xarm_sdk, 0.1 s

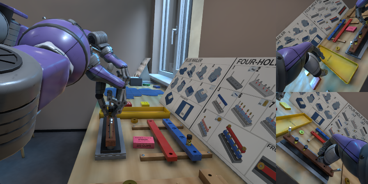R 460 -33 95, 0 0 -100, 99 13 0, 4, tips 15 35 124, 24 54 125, 7 55 126, -10 41 57. L 495 247 133, 0 0 -100, -89 45 0, 36, tips 15 -21 124, 24 -72 125, 6 -72 125, -10 -40 66. Base. Camera 448 -521 247, 18 97 -19, 98 -18 4
right.set_servo_cartesian([460.2, -32.8, 94.6, -179.9, 0.0, 97.6])
right.set_gripper_position(36)
right.move_thumb(15.3, 35.3, 124.5)
right.move_index(23.9, 53.8, 125.3)
right.move_middle(6.6, 55.1, 125.7)
right.move_ring(-9.9, 41.1, 57.3)
left.set_servo_cartesian([495.4, 247.3, 133.2, 180.0, 0.3, -116.7])
left.set_gripper_position(315)
left.move_thumb(14.7, -21.5, 124.2)
left.move_index(23.8, -72.4, 125.1)
left.move_middle(6.0, -71.7, 125.2)
left.move_ring(-10.0, -40.5, 65.9)
base.move(0.0, 0.0, 0.0)

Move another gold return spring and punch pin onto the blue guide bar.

right.set_servo_cartesian([480.6, -37.4, 107.6, -179.8, 0.0, 97.6])
right.set_gripper_position(0)
right.move_thumb(15.2, 42.4, 122.5)
right.move_index(23.3, 51.4, 124.6)
right.move_middle(6.0, 51.1, 123.9)
right.move_ring(-9.9, 43.1, 56.3)
left.set_servo_cartesian([495.6, 247.1, 133.1, 180.0, 0.3, -116.7])
left.set_gripper_position(316)
left.move_thumb(14.8, -21.0, 124.2)
left.move_index(23.3, -73.0, 125.1)
left.move_ring(-10.1, -40.9, 65.6)
base.move(-0.1, 0.0, 0.0)
